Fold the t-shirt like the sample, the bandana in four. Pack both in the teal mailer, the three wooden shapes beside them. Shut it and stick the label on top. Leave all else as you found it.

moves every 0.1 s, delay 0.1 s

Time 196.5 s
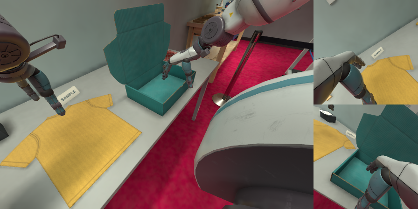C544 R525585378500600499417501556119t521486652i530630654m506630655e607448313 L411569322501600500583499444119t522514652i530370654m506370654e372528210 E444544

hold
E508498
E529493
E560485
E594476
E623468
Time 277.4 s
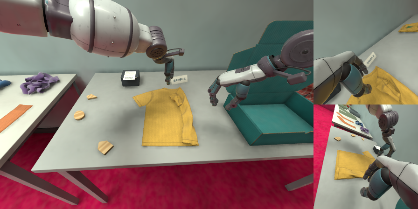C542 R566581340500600500418501557030t521533654i529583655m506583655e668525248 L518587398513599501472504404039t521471653i530412655m506412655e410500312 E495542

L506506505502517502500
L507506506502517501500i500499500m500499500e501514505
L506507507502516501500e500517505
L506508507503516501500t500501500i500499500m500499500e500518505
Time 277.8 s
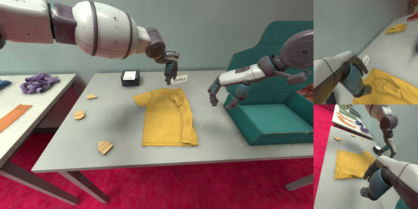C542 R566581340500600500418501557030t521533654i529583655m506583655e668525248 L520590400510599501450506414041t521473653i530411655m506411655e411507313 E495542

L506509507503517501500i500499500
L505509507502517502500t500501500i500499500m500499500
L505510507502517502500t500501500
L505510507502516502500t500502500i500499500m500499500
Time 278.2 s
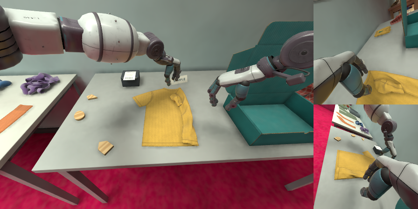C542 R566581340500600500418501557030t521533654i529583655m506583655e668525248 L523594403508600502430507429043t521474653i530410655m506410655e411517316 E495542

L505511507502516501500t500501500
L505512507502517501500t500501500i500499500m500499500
L505513508502517501500e511530506
L505516509502517500500t500502500i500498500m500498500e514530506
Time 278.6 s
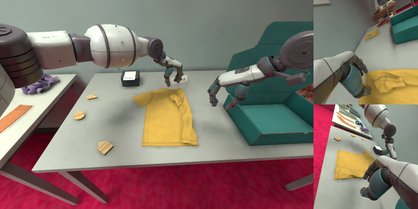C542 R566581340500600500418501557030t521533654i529583655m506583655e668526248 L525598406507600503415507448045t521475653i530409655m506409655e415530319 E495542

L505521510501517499500t500501500i500499500m500499500
L504527510501516498500t501502500i500498500m500498500
L504529510501516498500i500499500m500499500
L502525509501513499500
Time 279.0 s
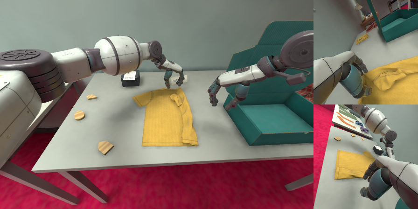C542 R566581340500600500418501557030t521533654i529583655m506583655e668525248 L527607410509600503405510469048t521476653i530408655m506407655e422546321 E495542

L502518506500509500500t500501500
L501509503500504500500
hold
hold
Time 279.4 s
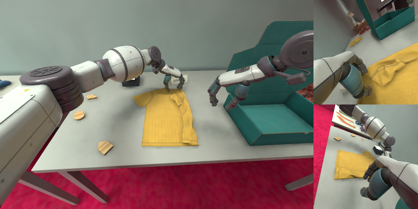C542 R566581340500600499418501557030t521533654i529583655m506583655e668525248 L527614412511599502403511480049t522477653i530407655m506407655e427551321 E495542

hold
hold
L500501500
L500502500
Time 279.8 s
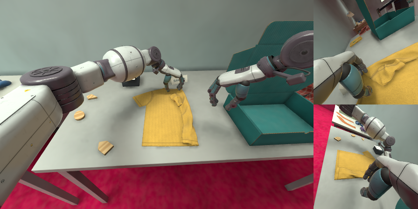C542 R566581340500600499418501557030t521533654i529583655m506583655e668525248 L527614412510599502403511480050t522477653i530407655m506407655e427551321 E495542

L500503500
hold
L500502500
L500502500
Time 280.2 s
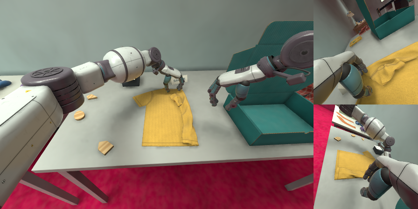C542 R566581340500600499418501557030t521533654i529583655m506583655e668525248 L527615412510599502403511480050t522477653i530407655m506407655e428551321 E495542

L500503500
L500502500
L500502500
L500502500
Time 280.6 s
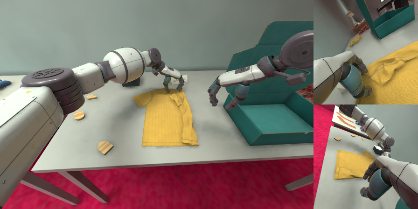C542 R566581340500600499418501557030t521533654i529583655m506583655e668525248 L527616412510599502403511480050t522477653i530407655m506407655e428552321 E495542

L500503500
L500503500
L500503500
hold
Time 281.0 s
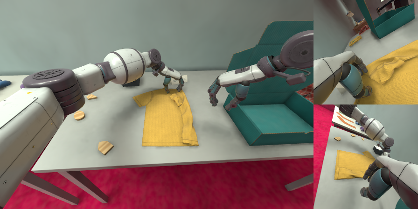C542 R566581340500600499418501557030t521533654i529583655m506583655e668525248 L527617412510599502403511480050t522477653i530407655m506407655e428553321 E495542

hold
L500501500
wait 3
L501502500500501502500
L502503500500501504500
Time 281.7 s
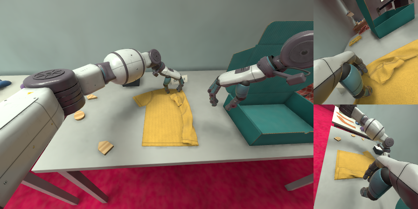C542 R566581340500600500418501557030t521533654i529583655m506583655e668525248 L527617412509600502402510481049t522477653i530407655m506407655e429553321 E495542

L502503500499500505500
L501503501499499504500t500501500
hold
L500501500500500501500
